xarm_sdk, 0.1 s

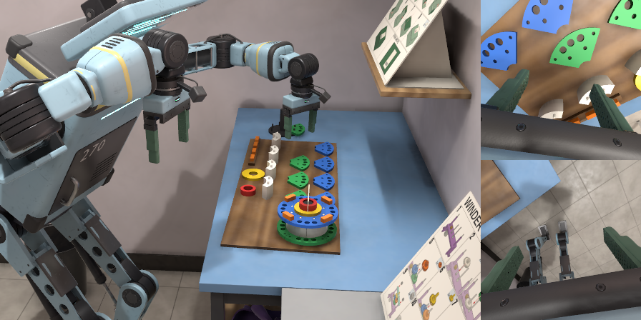R 411 -175 314, 0 0 -100, 0 -100 0, 110. L 465 509 104, -1 1 -100, -51 -86 0, 83. Base. Camera 1046 -1215 841, -38 83 -42, 91 41 0
right.set_servo_cartesian([410.5, -175.0, 313.5, 180.0, 0.0, 0.0])
right.set_gripper_position(850)
left.set_servo_cartesian([464.7, 508.9, 103.7, -179.7, 0.8, -30.3])
left.set_gripper_position(643)
base.move(0.0, 0.0, 0.0)

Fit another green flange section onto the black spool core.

right.set_servo_cartesian([410.3, -175.0, 313.3, 180.0, 0.0, 0.0])
left.set_servo_cartesian([487.9, 445.9, 101.7, -179.7, 0.8, -28.8])
base.move(0.0, 0.1, 0.0)
